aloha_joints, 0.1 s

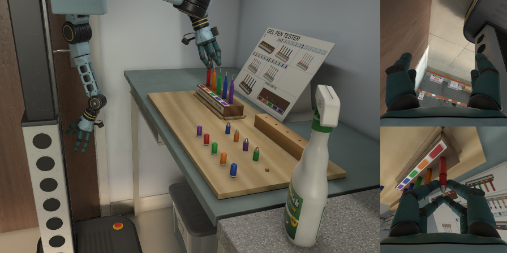R joints 70 13 -89 87 49 -96 25, 504 -39 1061, 32 -26 -91, 64 77 1, 9, tips 18 -14 130, 19 12 130, -19 6 130, -19 -6 130. L joints -13 22 -51 45 -147 49 -46, -20 284 642, -51 8 -86, 27 -93 -25, 112, tips 19 66 131, 19 -66 131, -19 -66 131, -19 66 131. Torso joints 898. Base. Camera 15 -1149 1323, 32 86 -40, 94 -32 5
[-0.220, 0.378, -0.883, 0.780, -2.567, 0.849, -0.798, 1.00, 0.019, 0.066, 0.131, 0.019, -0.066, 0.131, -0.019, -0.066, 0.131, -0.019, 0.066, 0.131, 1.228, 0.219, -1.560, 1.523, 0.847, -1.668, 0.434, 0.08, 0.018, -0.014, 0.130, 0.019, 0.012, 0.130, -0.019, 0.006, 0.130, -0.019, -0.006, 0.130, 0.898, 0.000, 0.000, 0.000]

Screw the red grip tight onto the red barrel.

[-0.220, 0.378, -0.884, 0.780, -2.567, 0.849, -0.797, 1.00, 0.019, 0.066, 0.131, 0.019, -0.066, 0.131, -0.019, -0.066, 0.131, -0.019, 0.066, 0.131, 1.168, 0.036, -1.426, 1.201, 0.889, -1.894, 0.923, 0.00, 0.019, -0.005, 0.127, 0.019, -0.001, 0.125, -0.019, -0.006, 0.125, -0.019, 0.005, 0.124, 0.898, 0.000, 0.000, 0.000]
